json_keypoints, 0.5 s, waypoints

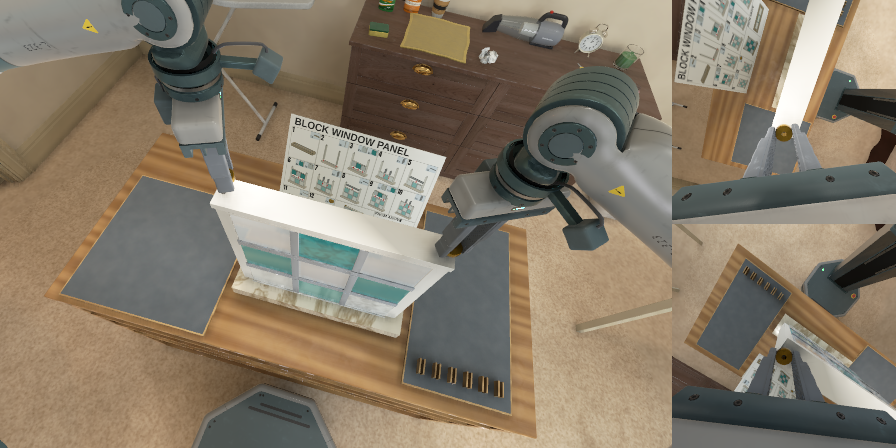R 525 -223 438, 0 0 -100, -47 88 0, 28. L 518 154 460, 0 0 -100, -89 -46 0, 29. Base. Camera 256 -59 878, 49 5 -87, 27 -96 10
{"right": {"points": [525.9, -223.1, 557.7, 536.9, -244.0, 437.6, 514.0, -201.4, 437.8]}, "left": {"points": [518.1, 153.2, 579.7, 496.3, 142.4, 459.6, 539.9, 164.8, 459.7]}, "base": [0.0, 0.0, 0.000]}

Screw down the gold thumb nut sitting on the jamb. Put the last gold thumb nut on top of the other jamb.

{"right": {"points": [524.8, -222.9, 557.7, 510.4, -238.3, 437.7, 538.9, -206.8, 437.7]}, "left": {"points": [514.4, 162.4, 566.3, 505.6, 158.2, 446.3, 523.3, 167.3, 446.3]}, "base": [0.0, 0.1, 0.000]}
